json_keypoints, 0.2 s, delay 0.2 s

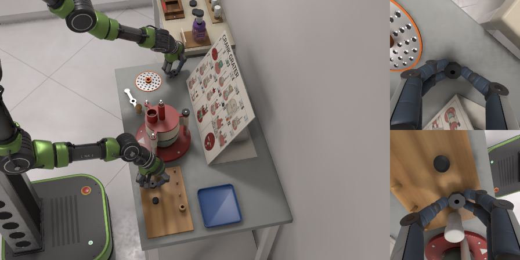R 456 -199 31, 0 0 -100, -96 27 0, 24, tips 0 -19 145, 12 23 146, -12 21 147. L 627 324 17, 0 0 -100, 87 49 0, 20, tips 0 17 145, 12 -19 147, -12 -21 146. Base. Camera 407 -1062 1570, 13 56 -82, 98 -20 2
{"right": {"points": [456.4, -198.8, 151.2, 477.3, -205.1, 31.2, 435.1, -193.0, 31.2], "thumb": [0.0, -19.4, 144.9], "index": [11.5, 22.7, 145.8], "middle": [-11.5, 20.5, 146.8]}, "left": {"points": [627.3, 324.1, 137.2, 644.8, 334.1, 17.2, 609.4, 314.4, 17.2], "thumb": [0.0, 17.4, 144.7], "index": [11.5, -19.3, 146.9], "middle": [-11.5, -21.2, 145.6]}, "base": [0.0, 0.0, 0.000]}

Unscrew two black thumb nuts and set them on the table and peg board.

{"right": {"points": [465.8, -190.6, 226.5, 495.6, -199.7, 106.5, 435.7, -182.3, 106.5], "thumb": [0.0, -29.9, 144.9], "index": [11.5, 29.9, 146.3], "middle": [-11.5, 29.9, 145.8]}, "left": {"points": [626.9, 323.7, 147.3, 646.9, 335.2, 27.4, 606.7, 312.7, 27.3], "thumb": [0.0, 20.8, 144.9], "index": [11.5, -23.0, 147.0], "middle": [-11.5, -24.8, 145.5]}, "base": [-0.1, 0.0, 0.000]}
